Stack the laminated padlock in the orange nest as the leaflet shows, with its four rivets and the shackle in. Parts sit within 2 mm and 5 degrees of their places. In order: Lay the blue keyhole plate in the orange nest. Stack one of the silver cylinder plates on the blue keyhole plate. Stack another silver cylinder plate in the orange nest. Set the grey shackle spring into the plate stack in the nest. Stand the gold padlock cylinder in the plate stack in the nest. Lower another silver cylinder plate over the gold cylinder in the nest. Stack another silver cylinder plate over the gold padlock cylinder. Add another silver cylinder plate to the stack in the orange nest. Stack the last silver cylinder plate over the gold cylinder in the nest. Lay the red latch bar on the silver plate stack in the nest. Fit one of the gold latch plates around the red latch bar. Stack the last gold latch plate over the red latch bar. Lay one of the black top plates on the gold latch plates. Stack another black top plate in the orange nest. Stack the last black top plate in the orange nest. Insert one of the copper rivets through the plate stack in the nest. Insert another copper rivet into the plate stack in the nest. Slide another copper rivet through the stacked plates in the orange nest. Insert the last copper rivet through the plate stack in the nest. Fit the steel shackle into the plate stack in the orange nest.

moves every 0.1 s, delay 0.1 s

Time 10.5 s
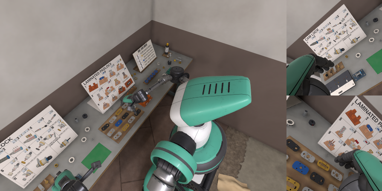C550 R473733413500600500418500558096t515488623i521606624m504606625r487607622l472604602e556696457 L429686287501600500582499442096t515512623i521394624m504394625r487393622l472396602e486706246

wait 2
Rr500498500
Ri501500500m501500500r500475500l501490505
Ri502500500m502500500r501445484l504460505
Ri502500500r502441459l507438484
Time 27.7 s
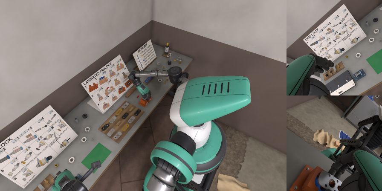C550 R504766466503600498582496442028t515525624i523567626m506567625r490542556l478542551e555697456 L429686287501600500582499442096t515512623i521394624m504394625r487393622l472396602e486706246

R499501501500499500500
R500502501
R500501501
R500501501
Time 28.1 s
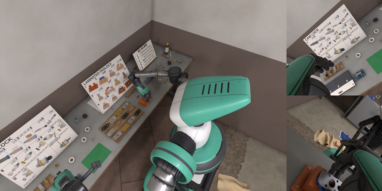C550 R503766467504600498582496443028t515525624i523567626m506567625r490542556l478542551e554697456 L429686287501600500582499442096t515512623i521394624m504394625r487393622l472396602e486706246

R500501500
R500502500
R500502500
R501502500
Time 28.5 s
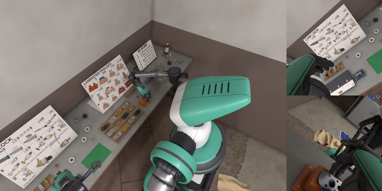C550 R503767467503600498582496443028t515525624i523567626m506567625r490542556l478542551e554697455 L429686287501600500582499442096t515512623i521394624m504394625r487393622l472396602e486706246

R501503500
R500503500
R500502500
R500501500
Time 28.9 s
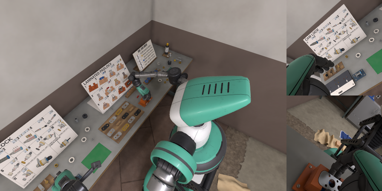C550 R503768467504600498582496443028t515525624i523567626m506567625r490542556l478542551e554698455 L429686287501600500582499442096t515512623i521394624m504394625r487393622l472396602e486706246

hold
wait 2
R500503500
R500506500
R500508500
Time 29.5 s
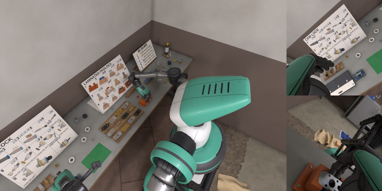C550 R503769467504600498582496443028t515525624i523567626m506567625r490542556l478542551e553699455 L429686287501600500582499442096t515512623i521394624m504394625r487393622l472396602e486706246

R500508500
R501508500
R501507500t500509498i500494498m500495498r500501500
Rt500503499i500498499m500498499r500501500
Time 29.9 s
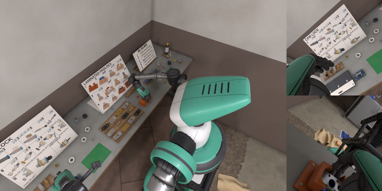C550 R503773467503600498582496443028t515525624i523567626m506567625r490542556l478542551e552700454 L429686287501600500582499442096t515512623i521394624m504394625r487393622l472396602e486706246

R500501500t500499500i500501500m500501500r500499500
Rt500499500i500502500m500502500r500499500
Rt500499500i500502500m500502500
Rt500498500i500503500m500502500
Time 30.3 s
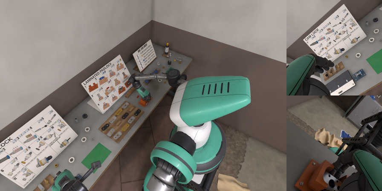C550 R503774467503600498582496443031t515523624i524569625m507569625r490542556l478542551e552701454 L429686287501600500582499442096t515512623i521394624m504394625r487393622l472396602e486706246

Rt500497500i500504500m500503500
Rt500499500
R500498500
R500491500i500501500m500502500r500500501l500500501
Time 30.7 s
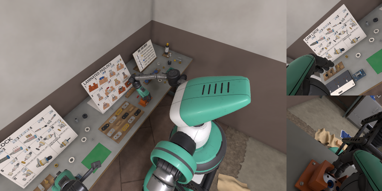C550 R503774467503600498582496443036t515521624i524572625m507572625r490542556l478542551e552701454 L429686287501600500582499442096t515512623i521394624m504394625r487393622l472396602e486706246

R499482500t500498500i500502500m500503500r500500503l500498504
R493474498500504500500r500499503l501497504
R487471495500510500500m500501500r500499507l501499503
R484478493500523500500r500499505l501498503e494492498
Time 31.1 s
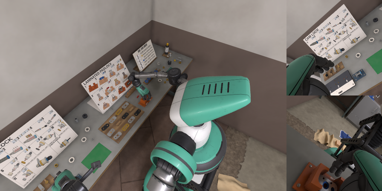C550 R501765466503600498580496440040t515520624i524574625m507575625r490541559l478540554e552697455 L429686287501600500582499442096t515512623i521394624m504394625r487393622l472396602e486706246

R483489493500535500500l501498503e499497500
R482496494500541500500r500500502l501499503e505502502
R482500494500543501500r500500502e513505507
R482501493500543501500r500500502e520504511
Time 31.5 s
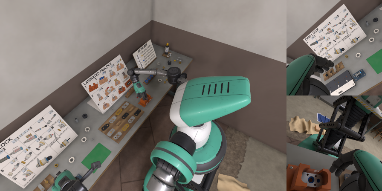C550 R494761463503600497541496409041t515519624i524575625m507574625r490540564l479538558e554697456 L429686287501600500582499442096t515512623i521394624m504394625r487393622l472396602e486706246

R482503492500543501500l500500501e526504513
R481503492500543501500l500500501
R481502493501543501500
R482503493501543501500l500501501
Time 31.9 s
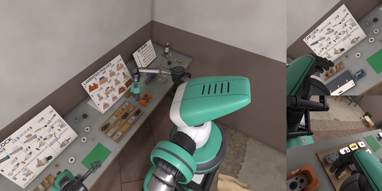C550 R486761460500600496480496402041t515519624i524575625m507574625r490540566l479538559e565699460 L429686287501600500582499442096t515512623i521394624m504394625r487393622l472396602e486706246

R482503493501543502500e532498511
R482503493500543502500e528495509
R481502492500543502500e522493507
R482503492501541502500e515491505
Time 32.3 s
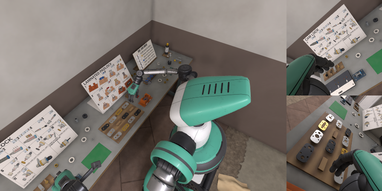C550 R478763457498600497426497432041t515519624i524575625m507574625r490540566l478539560e575697464 L429686287501600500582499442096t515512623i521394624m504394625r487393622l472396602e486706246

R483503493501539501500e507487504
R484502493501536501500
R485502493501534501500e496493500
R485501492501533502500e494507497
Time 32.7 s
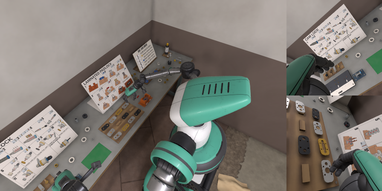C550 R471764455497600499402497481041t515519624i524575625m507574625r490540566l478539560e576692465 L429686287501600499582499442096t515512623i521394624m504394625r487393622l472396602e486706246

R484503492500536501500e490515495
R483505493500539501500
R484507495501536501500
R488508496502530501500
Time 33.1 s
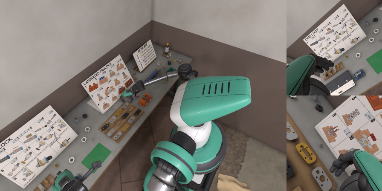C550 R464765452497600500405497533041t515519624i524575625m507574625r490540566l478539560e569699462 L429686287501600499582499442096t515512623i521394624m504394625r487393622l472396602e486706246

R493510497501521501500
R497511498501513501500
R499507499
hold
